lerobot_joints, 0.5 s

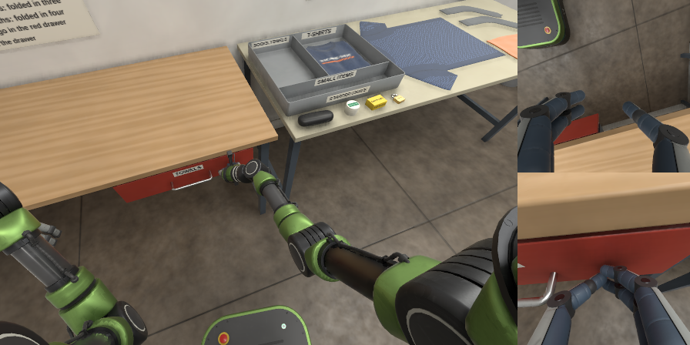R joints -14 24 53 58 -45 45, 728 7 709, 72 13 -68, 18 -98 0, 0, tips 0 -4 144, 12 4 145, -12 4 146. L joints 35 11 126 -24 -100 -149, 422 503 939, 8 1 -100, 24 97 3, 53, tips 0 36 145, 12 -34 146, -12 -34 147. Torso joints 557. Base. Head -10 55. Camera 104 -11 1552, 56 -10 -82, -17 -99 0
{"right_j1.pos": -14.5, "right_j2.pos": 24.3, "right_j3.pos": 53.2, "right_j4.pos": 57.8, "right_j5.pos": -45.2, "right_j6.pos": 45.0, "right_grip.pos": 0, "right_thumb_x.pos": 0.0, "right_thumb_y.pos": -4.3, "right_thumb_z.pos": 144.1, "right_index_x.pos": 11.5, "right_index_y.pos": 3.7, "right_index_z.pos": 145.2, "right_middle_x.pos": -11.5, "right_middle_y.pos": 4.2, "right_middle_z.pos": 146.1, "left_j1.pos": 34.6, "left_j2.pos": 10.7, "left_j3.pos": 126.0, "left_j4.pos": -23.8, "left_j5.pos": -99.6, "left_j6.pos": -149.0, "left_grip.pos": 42, "left_thumb_x.pos": 0.0, "left_thumb_y.pos": 35.7, "left_thumb_z.pos": 145.4, "left_index_x.pos": 11.5, "left_index_y.pos": -34.3, "left_index_z.pos": 146.4, "left_middle_x.pos": -11.5, "left_middle_y.pos": -34.4, "left_middle_z.pos": 146.7, "t1.pos": 557.0, "forward.pos": 0.0, "left.pos": 0.0, "turn_left.pos": 0.0, "pan.pos": -9.9, "tilt.pos": 55.0}

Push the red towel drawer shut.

{"right_j1.pos": -14.3, "right_j2.pos": 27.0, "right_j3.pos": 49.1, "right_j4.pos": 59.2, "right_j5.pos": -44.4, "right_j6.pos": 43.0, "right_grip.pos": 0, "right_thumb_x.pos": 0.0, "right_thumb_y.pos": -3.1, "right_thumb_z.pos": 143.6, "right_index_x.pos": 11.5, "right_index_y.pos": 4.6, "right_index_z.pos": 145.6, "right_middle_x.pos": -11.5, "right_middle_y.pos": 3.5, "right_middle_z.pos": 145.3, "left_j1.pos": 34.6, "left_j2.pos": 10.7, "left_j3.pos": 126.0, "left_j4.pos": -23.8, "left_j5.pos": -99.6, "left_j6.pos": -149.0, "left_grip.pos": 42, "left_thumb_x.pos": 0.0, "left_thumb_y.pos": 36.5, "left_thumb_z.pos": 145.5, "left_index_x.pos": 11.5, "left_index_y.pos": -35.1, "left_index_z.pos": 146.8, "left_middle_x.pos": -11.5, "left_middle_y.pos": -34.7, "left_middle_z.pos": 146.5, "t1.pos": 557.0, "forward.pos": 0.0, "left.pos": 0.0, "turn_left.pos": 0.0, "pan.pos": -9.9, "tilt.pos": 55.1}
